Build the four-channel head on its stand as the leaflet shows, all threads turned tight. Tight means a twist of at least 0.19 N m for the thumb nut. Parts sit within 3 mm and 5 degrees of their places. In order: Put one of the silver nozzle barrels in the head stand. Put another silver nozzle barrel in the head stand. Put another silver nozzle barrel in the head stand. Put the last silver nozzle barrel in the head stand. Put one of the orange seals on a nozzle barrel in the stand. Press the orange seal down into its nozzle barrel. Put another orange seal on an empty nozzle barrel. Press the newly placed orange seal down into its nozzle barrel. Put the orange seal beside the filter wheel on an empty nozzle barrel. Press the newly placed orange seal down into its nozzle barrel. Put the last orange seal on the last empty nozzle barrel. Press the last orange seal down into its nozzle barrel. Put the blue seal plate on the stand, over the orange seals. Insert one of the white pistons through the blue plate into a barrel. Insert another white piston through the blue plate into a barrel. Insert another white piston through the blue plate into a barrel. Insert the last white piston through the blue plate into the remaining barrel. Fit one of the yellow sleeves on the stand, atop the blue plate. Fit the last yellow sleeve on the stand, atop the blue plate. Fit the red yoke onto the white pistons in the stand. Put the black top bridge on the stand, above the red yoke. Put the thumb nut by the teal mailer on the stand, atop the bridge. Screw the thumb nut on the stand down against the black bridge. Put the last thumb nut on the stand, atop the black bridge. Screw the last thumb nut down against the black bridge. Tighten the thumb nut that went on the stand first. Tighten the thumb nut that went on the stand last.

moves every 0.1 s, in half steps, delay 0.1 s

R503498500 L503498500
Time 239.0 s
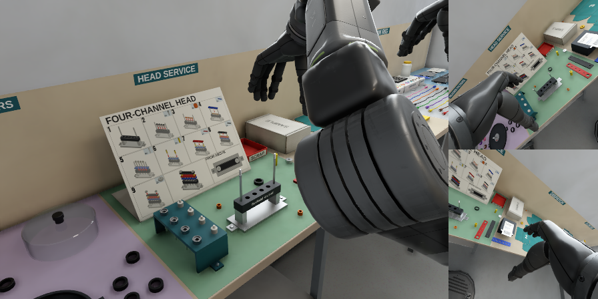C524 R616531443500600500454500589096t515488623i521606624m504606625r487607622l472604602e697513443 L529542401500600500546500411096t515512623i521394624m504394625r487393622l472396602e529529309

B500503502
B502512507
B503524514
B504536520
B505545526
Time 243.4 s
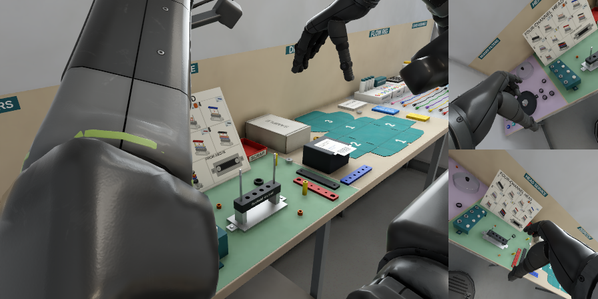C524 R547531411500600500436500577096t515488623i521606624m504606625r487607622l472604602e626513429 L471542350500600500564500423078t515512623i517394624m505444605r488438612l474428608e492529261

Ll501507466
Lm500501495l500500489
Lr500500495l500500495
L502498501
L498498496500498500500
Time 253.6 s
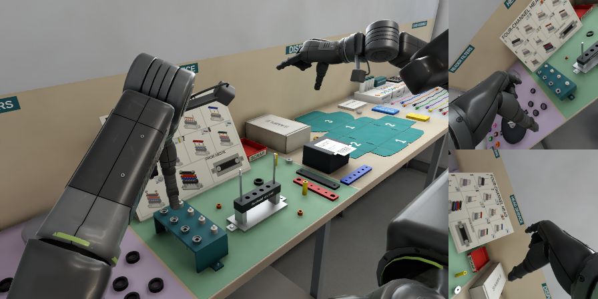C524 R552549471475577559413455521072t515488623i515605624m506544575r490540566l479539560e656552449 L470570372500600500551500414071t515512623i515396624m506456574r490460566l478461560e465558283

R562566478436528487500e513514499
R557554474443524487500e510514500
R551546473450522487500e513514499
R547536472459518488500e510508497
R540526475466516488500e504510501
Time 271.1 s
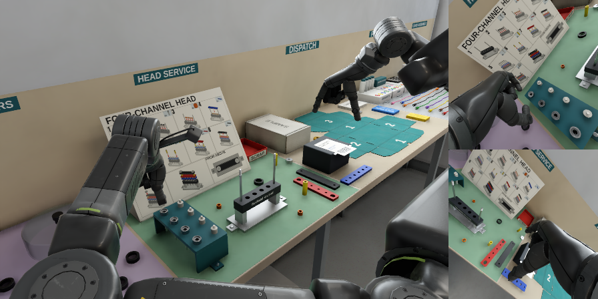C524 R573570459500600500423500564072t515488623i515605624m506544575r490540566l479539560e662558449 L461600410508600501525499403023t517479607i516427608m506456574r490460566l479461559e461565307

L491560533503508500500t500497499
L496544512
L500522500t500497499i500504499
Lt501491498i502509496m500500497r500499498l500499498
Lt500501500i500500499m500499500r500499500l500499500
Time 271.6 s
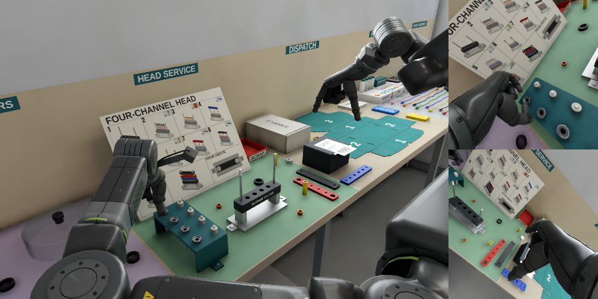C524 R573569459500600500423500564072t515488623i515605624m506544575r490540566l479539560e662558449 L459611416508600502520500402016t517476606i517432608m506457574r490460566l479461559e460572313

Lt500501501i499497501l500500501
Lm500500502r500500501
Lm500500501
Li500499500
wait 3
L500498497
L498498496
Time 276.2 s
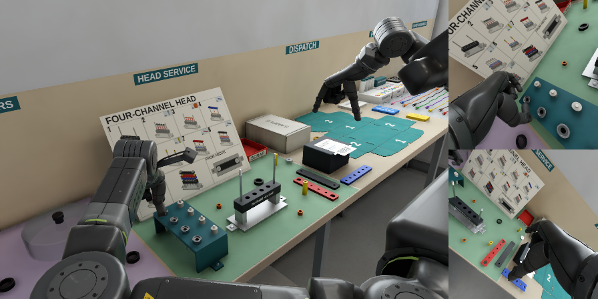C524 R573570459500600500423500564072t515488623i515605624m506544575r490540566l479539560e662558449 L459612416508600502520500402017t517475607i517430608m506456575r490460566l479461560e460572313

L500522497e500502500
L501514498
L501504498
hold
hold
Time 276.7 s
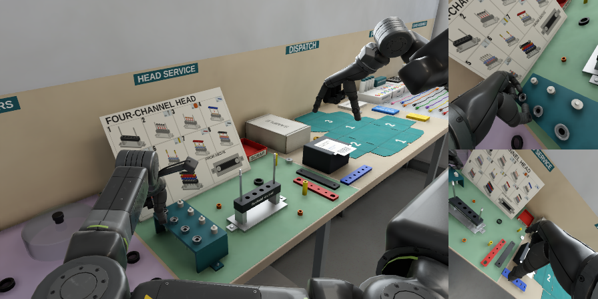C524 R573569459500600500423500564072t515488623i515605624m506544575r490540566l479539560e662558449 L459617416508600502520500402017t517475607i517430608m506456575r490460566l479461560e460573313

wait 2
Lt500499500i500501500
Lt501495500i501505500
hold
Li501505500
Li500505500
Lt500499500i500505500
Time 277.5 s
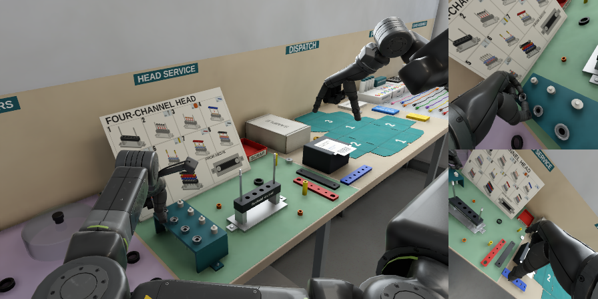C524 R573570459500600500423500564072t515488623i515605624m506544575r490540566l479539560e662558449 L459617416508600502520500402010t518471607i518436608m506456574r490460566l479461560e460573313

Lt500498500i500505500
L501498498t500501499i500501499l500500499
Lt500498498i501503498m500500498r500500498l500500498
Lt500495497i501505497m500500497r500500497l501500497
Lm500500497
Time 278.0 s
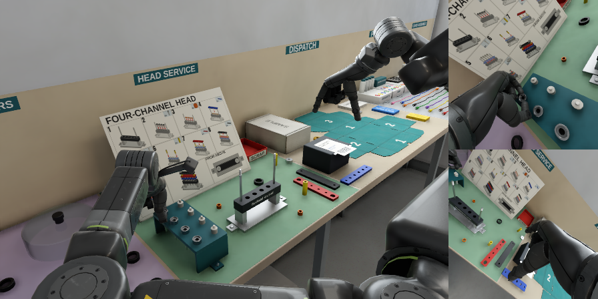C524 R573570459500600500423500564072t515488623i515605624m506544575r490540566l479539560e662558449 L459617416508600502520500402008t517470606i518439607m506456573r490460565l479461559e460573313

Lt501494499i501506498m500500497r500500497l501499497
Li501507498m500500497r500500497
Lt501495498m500500497l500500498
Lm500500497r500500497l500500498
Lm500500497l500500498
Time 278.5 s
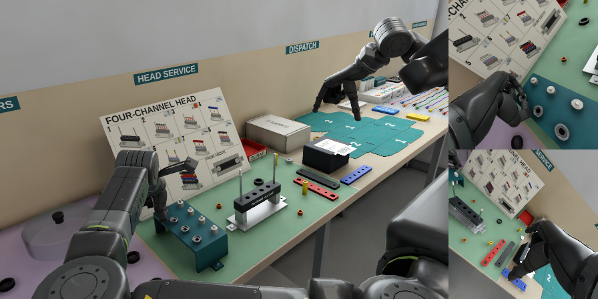C524 R573570459500600500423500564072t515488623i515605624m506544575r490540566l479539560e662558449 L459617416508600502520500402006t518469606i518439608m506456569r491460561l479460555e460573313

hold
Lm500500497r499499498l500499498
hold
hold
Li501507496m500499498r500499498l500499499
L501488498
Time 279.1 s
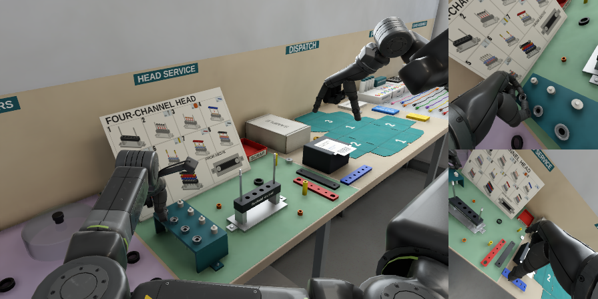C524 R573570459500600500423500564072t515488623i515605624m506544575r490540566l479539560e662558449 L459617416508600502520500402006t518468606i518439608m506456564r490459557l479459552e460573313

L501470498
L501440498
L501412498t499496498r500498499
L513398502500498500500
L532400510500496500500
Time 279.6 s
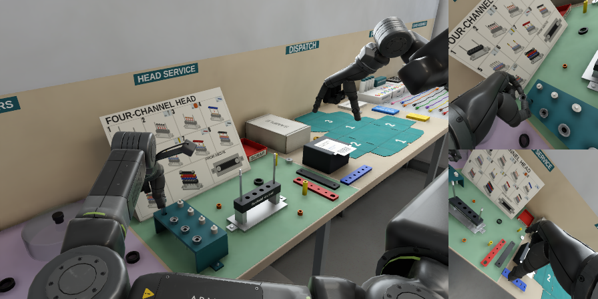C524 R573570459500600500423500564072t515488623i515605624m506544575r490540566l479539560e662558449 L459605416508600502520500402007t518468606i518439608m506455563r490457556l478458551e460570313

L559420520500492500500e511454530
L585442529500488500500e514454539
L602464533500486500500e516458546
L608474535500486500500
L607480536500486500500
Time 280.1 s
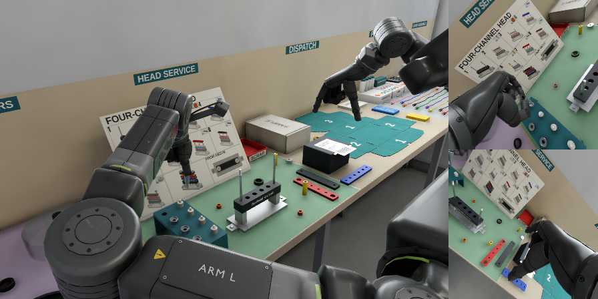C524 R573570459500600500423500564072t515488623i515605624m506544575r490540566l479539560e662558449 L477589422508600502529500404007t518468606i518439608m506455563r490457555l478458551e463559321

L611482537500486500500
L611490537500486500500
L609494536500486500500e541466573
L609502536501486498500e546470574
L609508536501486498500e552474576
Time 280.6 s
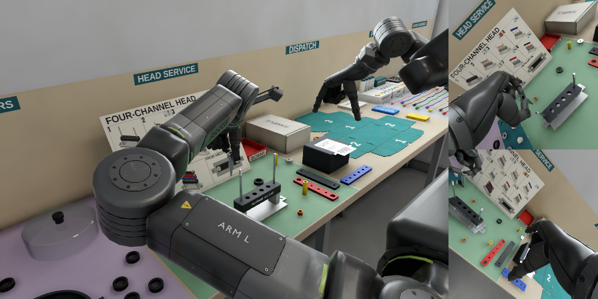C524 R573569459500600500423500564072t515488623i515605624m506544575r490540566l479539560e662558449 L504587432507600503540500408007t518468606i518439608m506455563r490457555l478458551e471552337

L599526533500486500500e552488576
L587540530500488500500e547498568
L562544520501490498500
L534542507
L512528501
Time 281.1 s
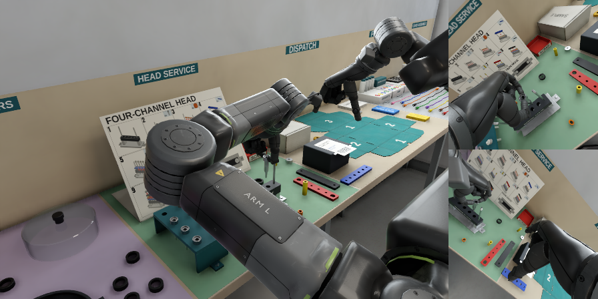C524 R574570459500600500423500564072t515488623i515605624m506544575r490540566l479539560e662558449 L525595440507600504549500413007t518468606i518439608m506455563r490457555l478458551e482549354

L501518498
L502512497
L502510497
L501508498
hold
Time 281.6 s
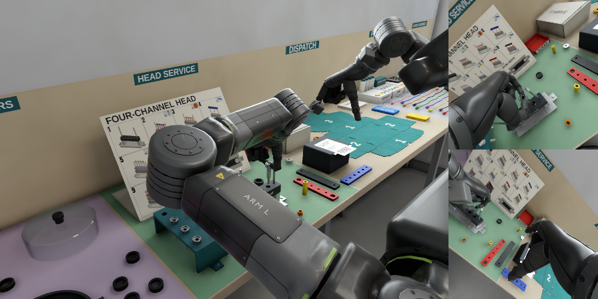C524 R573570459500600500423500564072t515488623i515605624m506544575r490540566l479539560e662558449 L526600440508600504550500413007t518468606i518439608m506455563r490457555l478458551e482551356

hold
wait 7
L499496494
hold
hold
L500498497
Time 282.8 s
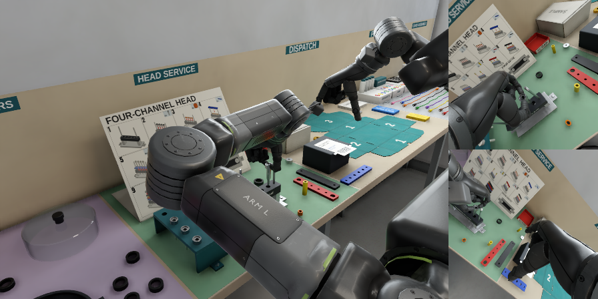C524 R573570459500600500423500564072t515488623i515605624m506544575r490540566l479539560e662558449 L526600440508600504549500413007t518468606i518439608m506455563r490457555l478458551e482552355

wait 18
Lt500497499i502508496
hold
hold
hold
hold
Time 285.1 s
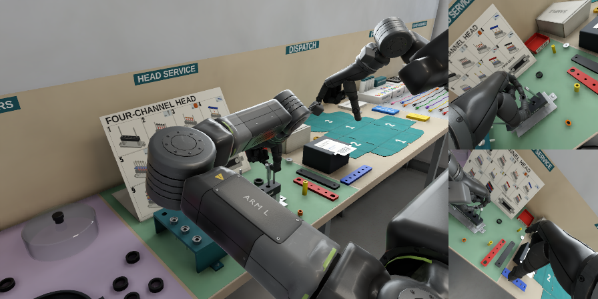C524 R573570459500600500423500564072t515488623i515605624m506544575r490540566l479539560e662558449 L526600440508600504549500413007t518469607i519439608m506455563r490457555l478458551e482552355

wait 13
Lt501496498
hold
hold
hold
L500500497503498502500
L500504497506500502500
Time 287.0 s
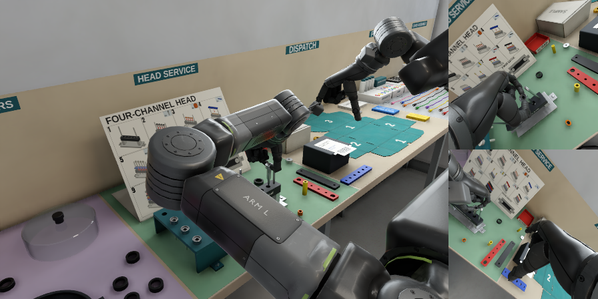C524 R573570459500600500423500564072t515488623i515605624m506544575r490540566l479539560e662558449 L526600440508600504549500413007t518469607i519439608m506455563r490457555l478458551e482552355

L500512497507500500500
L497518498
L498526496
L500532497
L500538497e498514503
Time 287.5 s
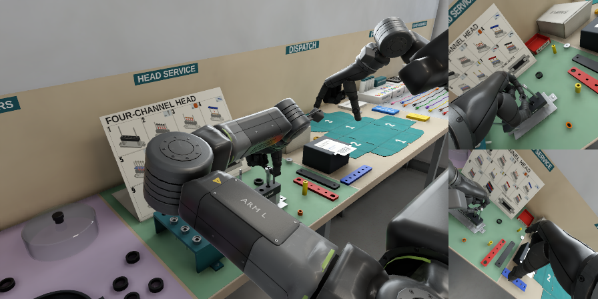C524 R573570459500600500423500564072t515488623i515605624m506544575r490540566l479539560e662558449 L526604440507599508550503413007t518469607i519439608m506455563r490457555l478458551e481554355

L500540497
L500538497
L500534497
L500518497
hold
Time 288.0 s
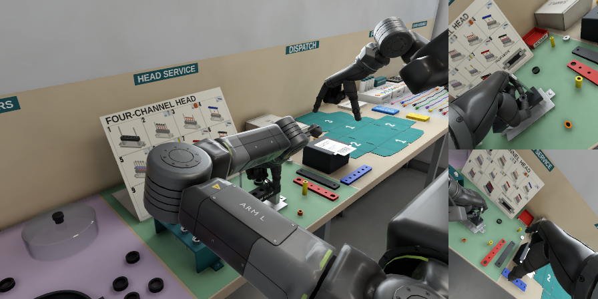C524 R573570459500600500423500564072t515488623i515605624m506544575r490540566l479539560e662558449 L526614440507599508550503413007t518469607i519439608m506455563r490457555l478458551e480559356

hold
L500498497
hold
hold
hold
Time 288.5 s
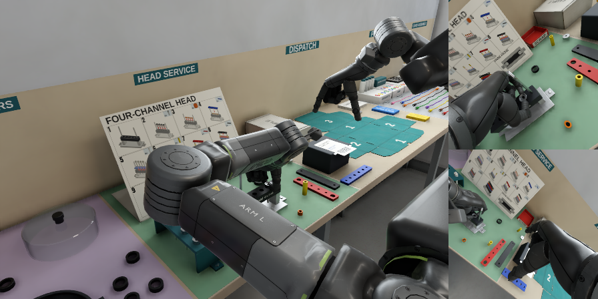C524 R573570459500600500423500564072t515488623i515605624m506544575r490540566l479539560e662558449 L526615440507599508550503413007t518469607i519439608m506455563r490457555l478458551e480559356

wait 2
Lt500497499i500505498
Lt500499500i500501500
Lt500501500i500499500
Lt500502500i500499500
Lt500503500i500498499
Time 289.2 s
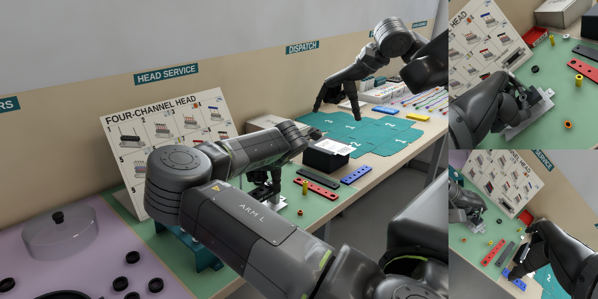C524 R573570459500600500423500564072t515488623i515605624m506544575r490540566l479539560e662558449 L526615440507599508550503413008t518470607i518438609m506455563r490457555l478458551e480559356

Lt500503501
Lt499507501i499493500m500501503r500501502l500501501
Lt499508501i499494500m500501506r500504504l500501504
Lt498507501r500501505l500501503
Lt498504499m500500506r500501503l501501505
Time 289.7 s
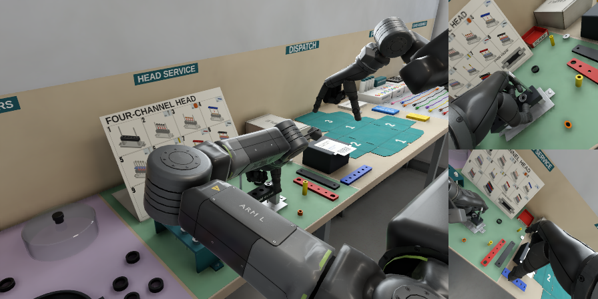C524 R573570459500600500423500564072t515488623i515605624m506544575r490540566l479539560e662558449 L526615440507599508550503413018t518477607i518431608m506456567r490459558l478459553e480559356

Lt499500499m500500506r500500506l500500503
Lt500497499l500500503
L500492497r500501504l500500502
L500474497m500500501r500500502
L498450496t501498500
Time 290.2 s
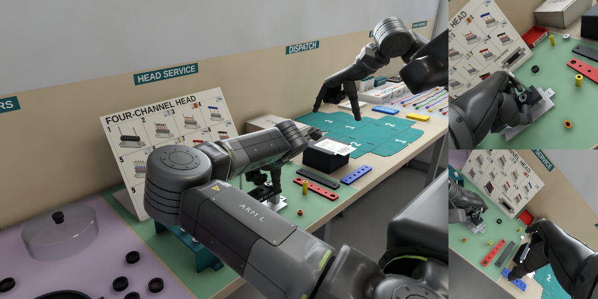C524 R573570459500600500423500564072t515488623i515605624m506544575r490540566l479539560e662558449 L526614440507599508550503413019t516477607i517431608m506456574r490460565l478460558e480559356

L492424494502502501500l501501501
L480406486499506502500e496456475
L460404477498508503500e485456460
L441414466498510503500e474464443
L422434454498512503500e462482429
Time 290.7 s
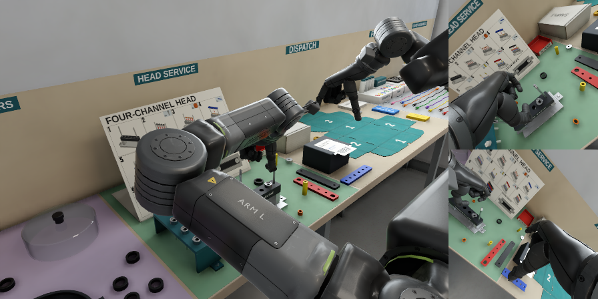C524 R574570459500600500423500564072t515488623i515605624m506544575r490540566l479539560e662558449 L520595437506600507546503411017t517476607i517431608m506456574r490460566l479461559e479551351

L411456449498514503500e458496424
L404480445498514503500
R500498497 L402494445498514503500
L400510444495514504500
L403518446495514504500
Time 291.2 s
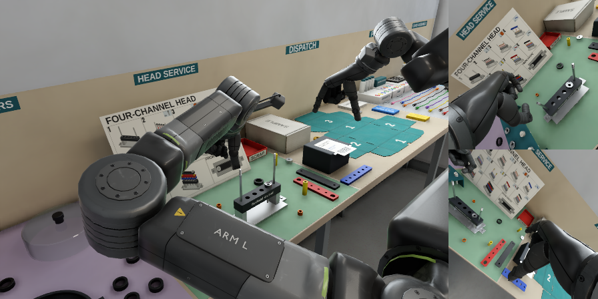C524 R573570459500600500423500564072t515488623i515605624m506544575r490540566l479539560e662557448 L498588425504600504536502407017t517476607i517431608m506456574r490460566l479461559e469551332

L404530445498514503500e473532424
L406538446498512503500
L411546449498512503500
L419552452497512505500
L431562459498510503500
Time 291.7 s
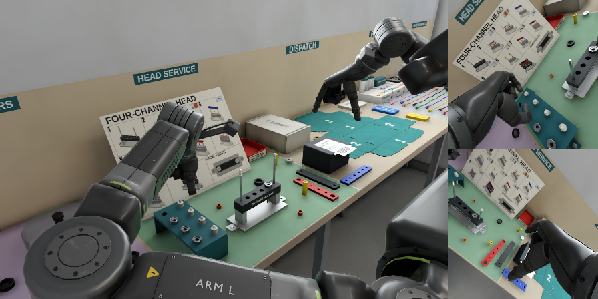C524 R573570459500600500423500564072t515488623i515605624m506544575r490540566l479539560e662558449 L475597412501600501525501403017t517476607i517431608m506456574r490460566l479461559e462560313

L450564470498508503500
L473556483
L490540493
L501518498
L503504500
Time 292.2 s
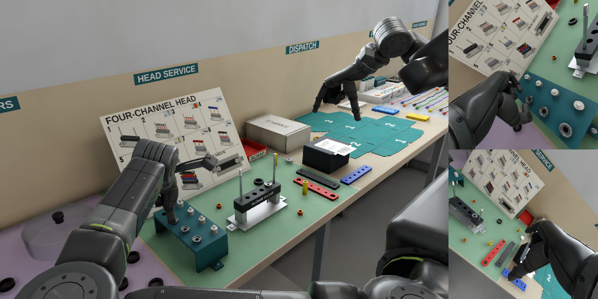C524 R573570459500600500423500564072t515488623i515605624m506544575r490540566l479539560e662558449 L466611407500600500520500402017t517476607i517431608m506456574r490460566l479461559e460568305

hold
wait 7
L502498501
hold
L501498498
hold
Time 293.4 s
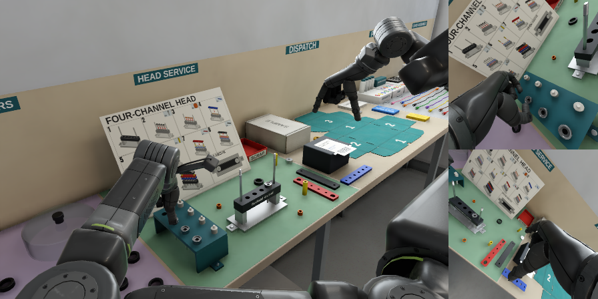C524 R573570459500600500423500564072t515488623i515605624m506544575r490540566l479539560e662558449 L466611407500600500520500402017t517476607i517431608m506456574r490460566l479461559e460568306

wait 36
L501510498e500500500
L502522497e500504497
L502528497e500506497
L502526497
L500516497
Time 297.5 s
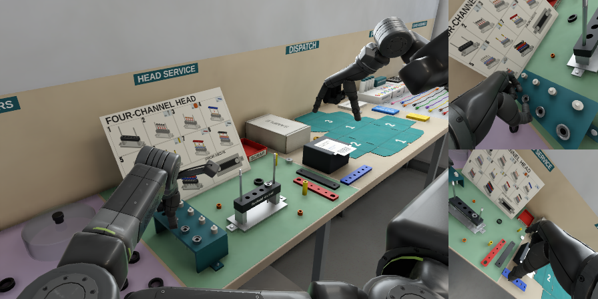C524 R573570459500600500423500564072t515488623i515605624m506544575r490540566l479539560e662558449 L466615407500600500520500402017t517476607i517431608m506456574r490460566l479461559e460569305

hold
hold
L501498498
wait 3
Lt500495500i500505500
hold
Li500505500
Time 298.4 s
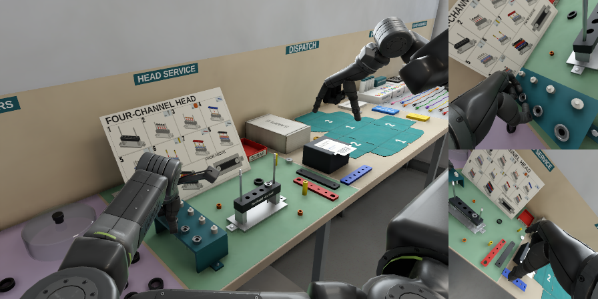C524 R573570459500600500423500564072t515488623i515605624m506544575r490540566l479539560e662558449 L466617407500600500520500402014t517473607i517433608m506456574r490460566l479461559e460570305

Li500505500
Lt500499500i501505500
Lt500498500i501505500
Lt500501499i500501499
Lt500498498i500502498m500500499r500500499l500500499
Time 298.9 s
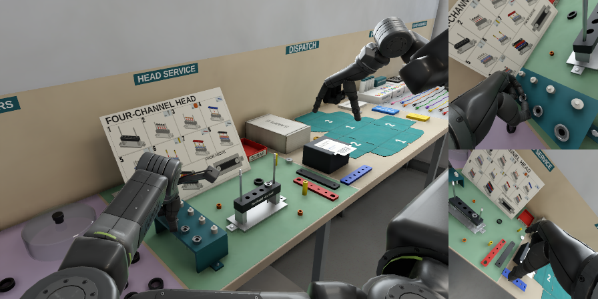C524 R573570459500600500423500564072t515488623i515605624m506544575r490540566l479539560e662558449 L466617407500600500520500402008t517471607i518439608m506457574r490460566l479461559e460570305

Lt501495497i501504497m500500497r500500497l500500497
Li501505498
Lt501494498i501506498m500500497r500500497
Li501507498m500500497r500500497l501499498
Lm500500497l501499498
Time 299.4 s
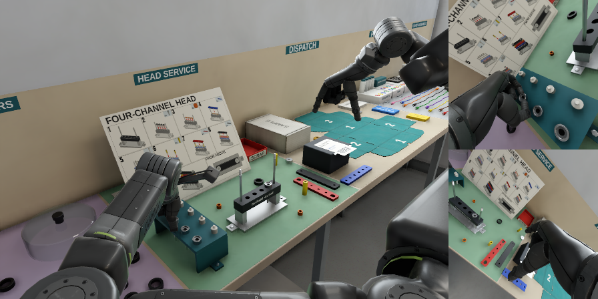C524 R573570459500600500423500564072t515488623i515605624m506544575r490540566l479539560e662558449 L466617407500600500520500402006t518469606i518439608m506456570r490460563l479461556e460570305

Li501507497m500500497r500500497l501499498
Lm500500497r500500497l500500498
hold
Lm500500497r499499497l500500498
hold
hold
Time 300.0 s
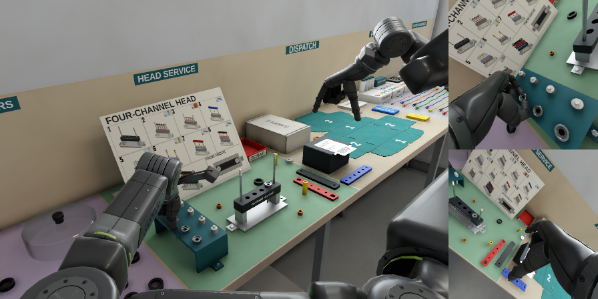C524 R573570459500600500423500564072t515488623i515605624m506544575r490540566l479539560e662558449 L466617407500600500520500402006t518468606i518439608m506456565r490459558l479460552e460570305

Lm500499498r500499499l500499499
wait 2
Lr500498499l500499499
L501494498
L501478498
L501456498
L501428498
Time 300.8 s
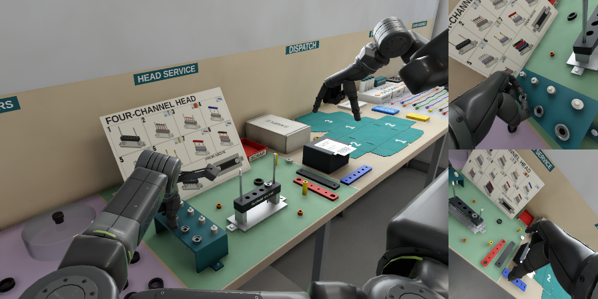C524 R573570459500600500423500564072t515488623i515605624m506544575r490540566l479539560e662558449 L466615407500600500520500402006t518468606i518439608m506455563r490457556l478458550e460570305

L503404500
L508390503500498500500e507454515
L519388508500496500500e509448521
L541400519500494500500e510450534
L562410530500490500500e517446549
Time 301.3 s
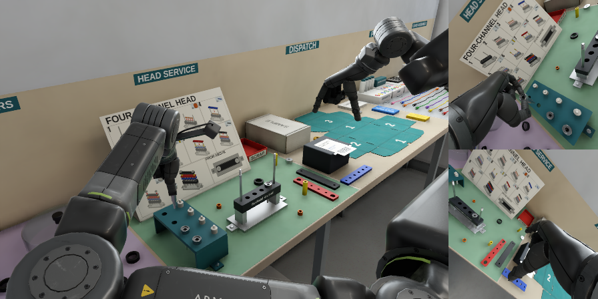C524 R573569459500600500423500564072t515488623i515605624m506544575r490540566l479539560e662558449 L468591408500600500522500403006t518468606i518439608m506455563r490457556l478458550e461561308

L578426538500488500500
L588438542500486500500
L594452547500486500500
L599464548500486500500
L600478549500486500500e543454574
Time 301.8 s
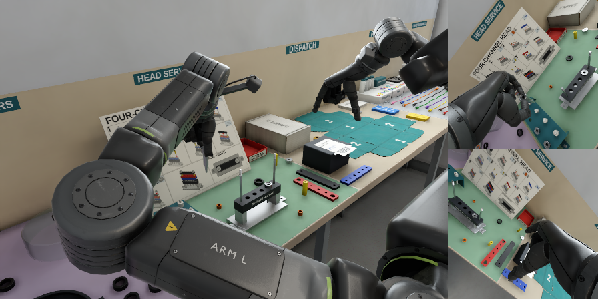C524 R573570459500600500423500564072t515488623i515605624m506544575r490540566l479539560e662558449 L489575419500600500533500405006t518468606i518439608m506455563r490457556l478458550e467548323

L600490549500484500500
L599510548500484500500
L595532545502486501500
L580560539502488501500
L564578531501490498500t499496498i501508496e530514558
